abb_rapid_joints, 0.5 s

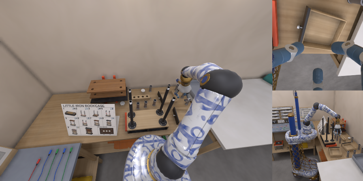R joints 47 30 24 96 -30 56 101, 468 -292 1031, -4 -23 -97, -34 -91 23, 49, tips 0 -32 147, 28 16 146, -29 17 146. Torso joints 582. Base. Head -6 46. Camera 21 143 1608, 69 -7 -72, -10 -100 0
MoveAbsJ [47.5,29.6,24.4,96.0,-30.4,56.4,100.6], vmax, fine, tool0;
g_MoveTo 49.4;
Set_thumb [0.0,-32.4,146.6];
Set_index [28.3,16.0,146.3];
Set_middle [-28.5,17.0,146.2];
Set_torso [582.5];
Set_base [0.0,0.0,0.0];
Set_head [-5.7,45.7];

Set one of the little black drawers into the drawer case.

MoveAbsJ [41.6,37.7,17.6,103.6,-42.1,42.2,107.1], vmax, fine, tool0;
g_MoveTo 49.9;
Set_thumb [0.0,-31.9,146.7];
Set_index [28.4,16.1,146.3];
Set_middle [-28.5,16.9,146.2];
Set_base [-0.2,0.0,0.0];
